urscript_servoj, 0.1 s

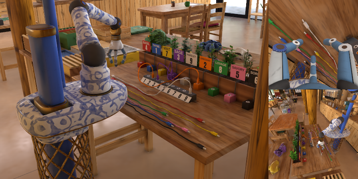R joints -80 55 -54 87 50 64 82, 416 390 939, -2 2 -100, 38 -93 -3, 65, tips 0 -40 146, 35 20 146, -35 20 147. Torso joints 576. Base. Camera -537 -1203 1505, 52 77 -38, 82 -57 -4
servoj([-1.4023, 0.9600, -0.9499, 1.5164, 0.8698, 1.1214, 1.4359])
rq_move(139)
set_thumb([0.000, -0.040, 0.146])
set_index([0.035, 0.020, 0.146])
set_middle([-0.035, 0.020, 0.147])
set_torso([0.576])
set_base([0.000, 0.000, 0.0000])

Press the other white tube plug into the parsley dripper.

servoj([-1.4347, 1.0536, -0.9509, 1.4497, 0.9482, 1.1047, 1.7520])
set_thumb([0.000, -0.041, 0.146])
